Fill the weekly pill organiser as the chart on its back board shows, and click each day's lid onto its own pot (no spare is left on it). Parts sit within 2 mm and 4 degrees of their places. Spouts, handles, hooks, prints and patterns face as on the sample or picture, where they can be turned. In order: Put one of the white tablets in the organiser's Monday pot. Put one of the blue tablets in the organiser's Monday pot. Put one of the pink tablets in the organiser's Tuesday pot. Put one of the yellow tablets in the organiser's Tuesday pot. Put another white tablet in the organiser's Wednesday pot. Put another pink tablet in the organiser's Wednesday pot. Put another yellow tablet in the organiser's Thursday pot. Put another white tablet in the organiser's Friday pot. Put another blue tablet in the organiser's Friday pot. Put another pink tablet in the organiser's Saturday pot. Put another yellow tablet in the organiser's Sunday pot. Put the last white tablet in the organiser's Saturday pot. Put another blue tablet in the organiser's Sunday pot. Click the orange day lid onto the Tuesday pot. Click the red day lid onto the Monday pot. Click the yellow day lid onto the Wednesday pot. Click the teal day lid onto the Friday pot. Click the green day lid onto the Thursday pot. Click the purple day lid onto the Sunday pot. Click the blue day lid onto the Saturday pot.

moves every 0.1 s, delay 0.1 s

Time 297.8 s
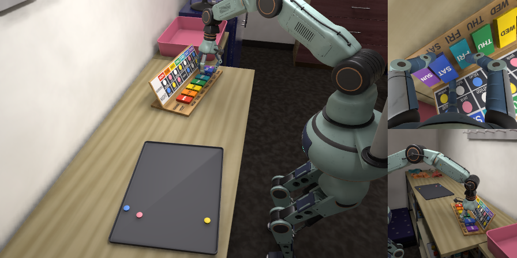C540 R518669569491599486401489489067t500457645i532518645m461524646e574572516

hold
R499503499
R499507500501501499500
R499507500
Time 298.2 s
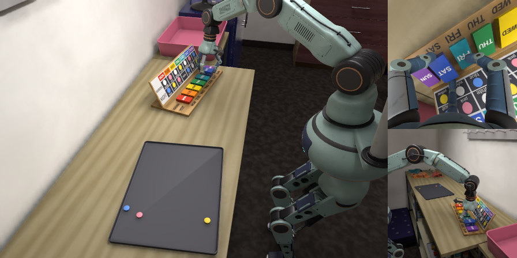C540 R518670569491599487401490489067t500457645i532518645m461524646e574572516

R500506500
R500505500
R500505500t500504500m504495500
R500503500t500501500m501498500
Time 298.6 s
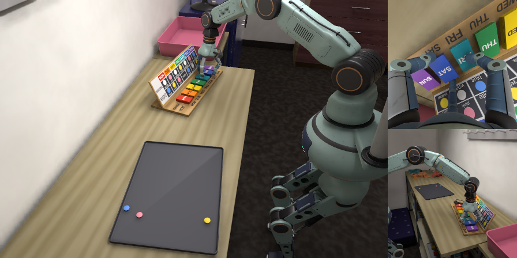C540 R518673569492599487401490490067t500457645i532518645m461524646e573574516

Rt500499501i501501501m499500500
Rt500497501i503502501m497501500
Rt500495501i505503501m496502500
Rt500489501i515509502m490505500
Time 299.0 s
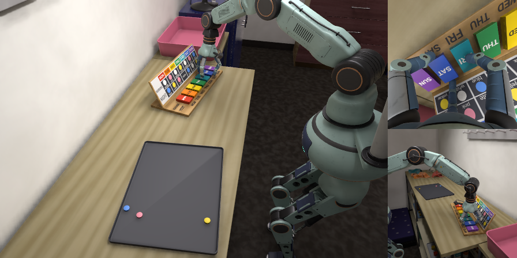C540 R518673569492599487401490490071t500454646i532518646m458525647e573574516

Ri518510501m493504500
Rt500494500i518510500m497501500
Rt500499500i508504499
Ri500500499
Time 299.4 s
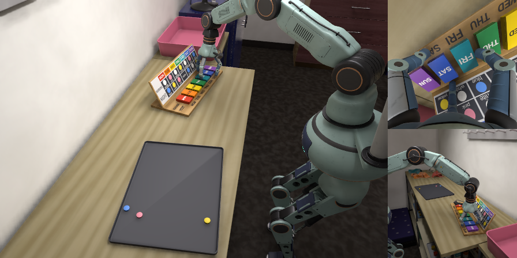C540 R518673569492599487401490490097t500445647i550529647m452528647e573574516

hold
R500496500i497499500
R500492500t500505500i495497500m505497500
R500490500t500511500i489494500m510494499
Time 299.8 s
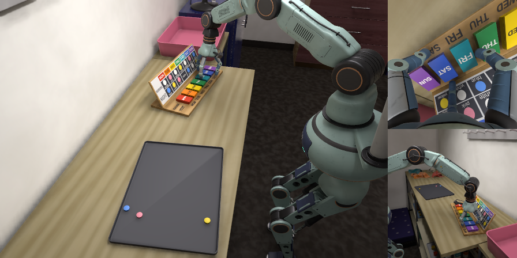C540 R518672569492599487401490490094t500445647i548528646m452527647e573574516

R500490500i489494499m510494498
Rt500511495i489494495m510494494
R500499501499500499500t500511490i490494490m511494488
R500502501t500512487i490494488m510495488
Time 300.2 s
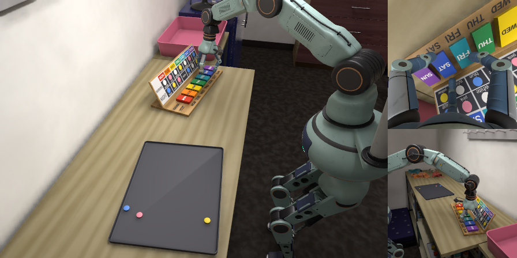C540 R518669569492599487401490490066t500459644i535520643m465520643e574572516

R499503502500500499500t500508495i497498499m503499499
R499504501t500503500i495497499m505497500
R499505501499500499500t500497502i499499497m501499498
R500505501t500498497
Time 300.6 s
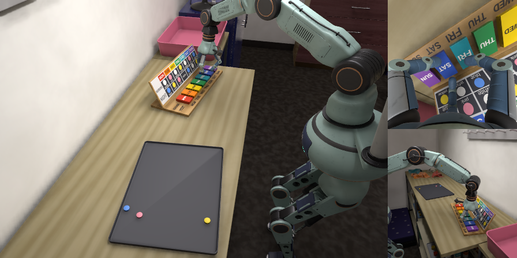C540 R518670570493599487401492490048t500468637i528516638m473516637e573574516

R500506501t500501496i503502500m497502500
R500508500t500504497i497499499m503498498
R500510500t500502498i500500499m500500499
R500512500t500501500i496498498m503498498
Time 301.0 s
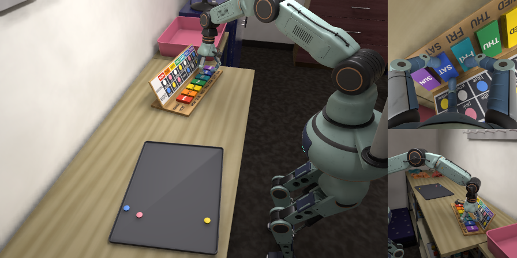C540 R518673570494599486401492490046t500469634i527516634m474515634e573577517

R500514500t500499501i501500499m499501500
R500519500t500498502m498501501
R499523499t500497502m497501502
R499526499499500500500m496500503
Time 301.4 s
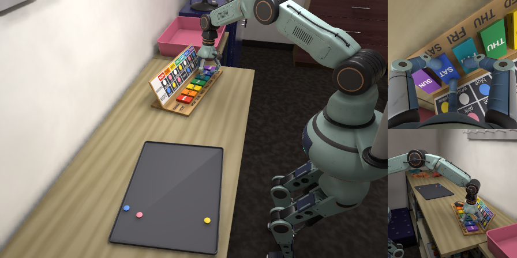C540 R518675570494599487401493490044t500471629i527515633m475516630e572578518

R499528499t500497505m495500504
R499528499m495500506
Rm494499507
Rt500497508m493499508
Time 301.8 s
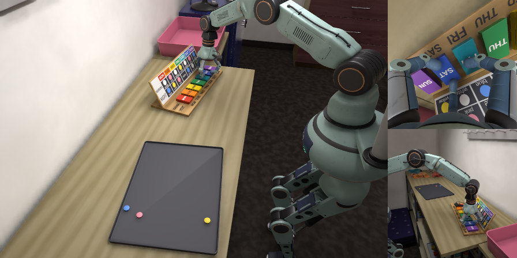C540 R518676570494599490401493491044t500470627i527515632m475517628e572578517

Ri500501501m493499509
R499524499t500497510m492499510
R499509499t500496510m491499510
R499492499t500495511m490499510
R500485499t500494508
